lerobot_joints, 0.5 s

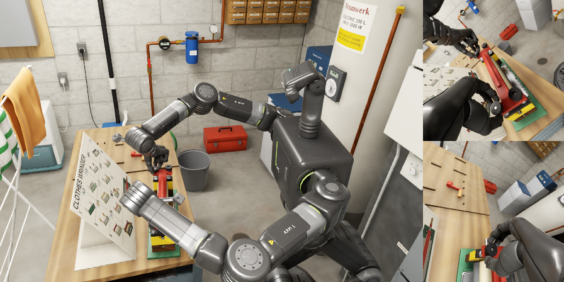R joints 115 7 -118 60 107 -114 159, 543 -147 152, 0 0 -100, -42 -91 0, 24, tips 14 27 124, 24 66 125, 6 66 125, -10 43 56, -22 41 51. L joints 95 38 -79 79 116 -75 -51, 536 124 152, 0 0 -100, 0 100 0, 24, tips 16 -28 124, 24 -67 126, 6 -66 125, -10 -43 56, -22 -42 51. Torso joints 240. Base. Camera 443 807 881, -10 -84 -54, -99 10 3
{"right_j1.pos": 114.7, "right_j2.pos": 7.1, "right_j3.pos": -118.3, "right_j4.pos": 60.4, "right_j5.pos": 107.2, "right_j6.pos": -113.7, "right_j7.pos": 158.6, "right_grip.pos": 25, "right_thumb_x.pos": 13.7, "right_thumb_y.pos": 27.4, "right_thumb_z.pos": 124.0, "right_index_x.pos": 23.8, "right_index_y.pos": 65.8, "right_index_z.pos": 125.1, "right_middle_x.pos": 5.8, "right_middle_y.pos": 66.3, "right_middle_z.pos": 125.3, "right_ring_x.pos": -10.1, "right_ring_y.pos": 43.3, "right_ring_z.pos": 55.8, "right_little_x.pos": -21.6, "right_little_y.pos": 41.4, "right_little_z.pos": 50.9, "left_j1.pos": 94.5, "left_j2.pos": 37.6, "left_j3.pos": -79.5, "left_j4.pos": 78.6, "left_j5.pos": 115.6, "left_j6.pos": -75.4, "left_j7.pos": -50.5, "left_grip.pos": 25, "left_thumb_x.pos": 15.7, "left_thumb_y.pos": -27.7, "left_thumb_z.pos": 124.1, "left_index_x.pos": 24.1, "left_index_y.pos": -66.8, "left_index_z.pos": 125.5, "left_middle_x.pos": 6.3, "left_middle_y.pos": -65.7, "left_middle_z.pos": 125.1, "left_ring_x.pos": -10.1, "left_ring_y.pos": -43.2, "left_ring_z.pos": 55.7, "left_little_x.pos": -21.8, "left_little_y.pos": -41.9, "left_little_z.pos": 50.8, "t1.pos": 240.5, "forward.pos": 0.0, "left.pos": 0.0, "turn_left.pos": 0.0}

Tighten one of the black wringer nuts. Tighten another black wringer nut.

{"right_j1.pos": 122.9, "right_j2.pos": 16.4, "right_j3.pos": -120.1, "right_j4.pos": 87.9, "right_j5.pos": 89.6, "right_j6.pos": -95.0, "right_j7.pos": 129.5, "right_grip.pos": 30, "right_thumb_x.pos": 13.7, "right_thumb_y.pos": 24.7, "right_thumb_z.pos": 124.0, "right_index_x.pos": 23.9, "right_index_y.pos": 68.9, "right_index_z.pos": 125.1, "right_middle_x.pos": 5.8, "right_middle_y.pos": 68.2, "right_middle_z.pos": 125.2, "right_ring_x.pos": -10.1, "right_ring_y.pos": 41.7, "right_ring_z.pos": 59.4, "right_little_x.pos": -21.6, "right_little_y.pos": 40.4, "right_little_z.pos": 54.0, "left_j1.pos": 102.2, "left_j2.pos": 45.1, "left_j3.pos": -89.7, "left_j4.pos": 100.7, "left_j5.pos": 85.9, "left_j6.pos": -58.8, "left_j7.pos": 16.5, "left_grip.pos": 30, "left_thumb_x.pos": 14.9, "left_thumb_y.pos": -24.1, "left_thumb_z.pos": 124.1, "left_index_x.pos": 24.0, "left_index_y.pos": -68.1, "left_index_z.pos": 125.6, "left_middle_x.pos": 6.3, "left_middle_y.pos": -68.2, "left_middle_z.pos": 125.0, "left_ring_x.pos": -10.2, "left_ring_y.pos": -42.9, "left_ring_z.pos": 55.7, "left_little_x.pos": -21.1, "left_little_y.pos": -41.1, "left_little_z.pos": 51.5, "t1.pos": 240.0, "forward.pos": 0.0, "left.pos": 0.0, "turn_left.pos": 0.0}
